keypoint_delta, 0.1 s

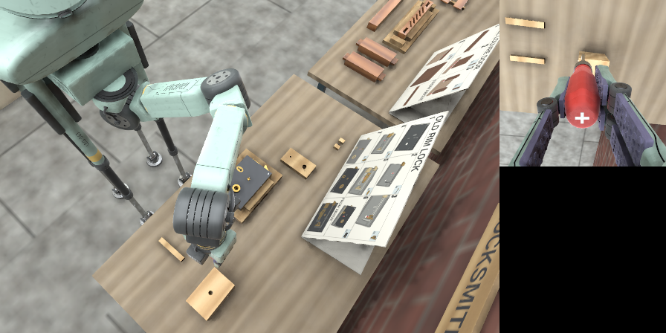R -56 689 136, 0 100 -2, 84 -1 -54, 26. Base. Camera 930, 2 90 44, 100 -3 0

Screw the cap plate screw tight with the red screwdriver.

R520498559519499487478501519 B500500500
